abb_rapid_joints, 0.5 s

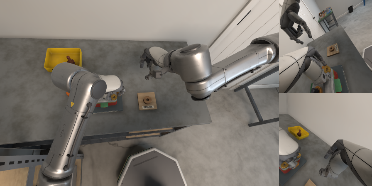R joints 67 36 -87 119 26 -79 109, 582 25 1048, 3 17 -99, 100 2 3, 23, tips 14 24 134, 16 78 136, 7 47 80, -11 44 71. L joints 21 29 -21 110 64 -87 -40, 546 162 953, 0 0 -100, -14 99 0, 14, tips 16 -32 133, 16 -76 134, 7 -48 67, -11 -47 60. Torso joints 885. Base. Camera 329 208 1506, 33 -26 -91, -33 -93 15
T_ROB_R: MoveAbsJ [67.4,35.9,-87.2,118.8,25.7,-78.6,108.5], vmax, fine, tool0;
T_ROB_R: g_MoveTo 22.6;
T_ROB_R: Set_thumb [14.1,23.6,134.4];
T_ROB_R: Set_index [16.2,78.0,135.7];
T_ROB_R: Set_middle [6.8,46.9,79.9];
T_ROB_R: Set_ring [-10.6,43.6,71.1];
T_ROB_L: MoveAbsJ [20.8,29.1,-21.2,110.4,63.5,-86.6,-39.7], vmax, fine, tool0;
T_ROB_L: g_MoveTo 13.9;
T_ROB_L: Set_thumb [15.7,-32.1,132.5];
T_ROB_L: Set_index [16.1,-76.1,133.8];
T_ROB_L: Set_middle [7.2,-48.4,67.4];
T_ROB_L: Set_ring [-10.7,-47.1,60.0];
Set_torso [885.2];
Set_base [0.0,0.0,0.0];

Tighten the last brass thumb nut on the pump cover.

T_ROB_R: MoveAbsJ [67.3,36.0,-87.3,118.9,25.5,-78.6,108.5], vmax, fine, tool0;
T_ROB_R: g_MoveTo 22.5;
T_ROB_R: Set_thumb [14.3,23.8,134.4];
T_ROB_R: Set_index [16.0,77.7,135.6];
T_ROB_R: Set_middle [6.7,47.1,79.2];
T_ROB_R: Set_ring [-10.6,43.6,71.2];
T_ROB_L: MoveAbsJ [15.3,25.4,-20.7,116.3,46.7,-83.0,-20.4], vmax, fine, tool0;
T_ROB_L: g_MoveTo 0.0;
T_ROB_L: Set_thumb [16.8,-37.6,130.1];
T_ROB_L: Set_index [16.1,-71.5,133.8];
T_ROB_L: Set_middle [7.2,-48.5,67.8];
T_ROB_L: Set_ring [-10.7,-46.5,60.4];
Set_base [-0.1,0.0,0.0];
